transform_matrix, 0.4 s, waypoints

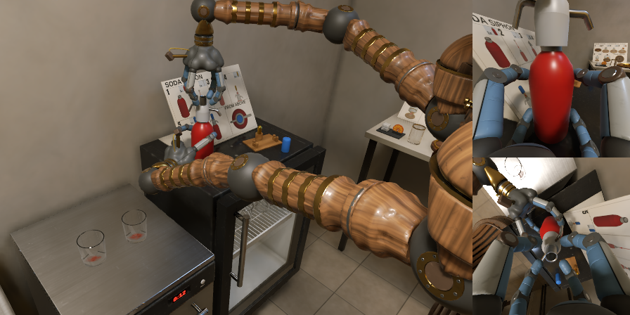R 814 -341 270, 0 0 -100, -5 -100 0, 57, tips 0 -38 178, 39 0 179, 0 38 178, -38 0 178. L 814 -335 91, 0 -100 0, -70 0 71, 114, tips 0 68 179, 67 0 179, 2 -66 179, -67 1 179. Base. Camera 214 626 724, 37 -77 -52, -89 -46 6
right matrix: 0.999 -0.049 0.003 0.814 -0.049 -0.999 0.004 -0.341 0.003 -0.004 -1.000 0.270; gripper: 0.057; thumb: 0.000 -0.038 0.178; index: 0.039 0.000 0.179; middle: 0.000 0.038 0.178; ring: -0.038 0.000 0.178
left matrix: 0.709 -0.705 -0.003 0.814 -0.003 0.001 -1.000 -0.335 0.705 0.709 -0.002 0.091; gripper: 0.114; thumb: 0.000 0.068 0.179; index: 0.067 0.000 0.179; middle: 0.002 -0.066 0.179; ring: -0.067 0.001 0.179
base: 0.000 0.000 0.000

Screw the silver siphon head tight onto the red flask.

right matrix: 0.755 0.655 0.001 0.813 0.655 -0.755 0.000 -0.342 0.001 0.000 -1.000 0.269; gripper: 0.038; thumb: 0.000 -0.028 0.178; index: 0.028 0.000 0.179; middle: 0.000 0.029 0.178; ring: -0.027 0.000 0.178
left matrix: 0.707 -0.707 -0.003 0.813 -0.004 0.000 -1.000 -0.335 0.707 0.707 -0.002 0.090; gripper: 0.099; thumb: 0.001 0.060 0.178; index: 0.055 0.007 0.177; middle: -0.005 -0.056 0.177; ring: -0.058 -0.007 0.177
base: 0.000 0.000 -0.001
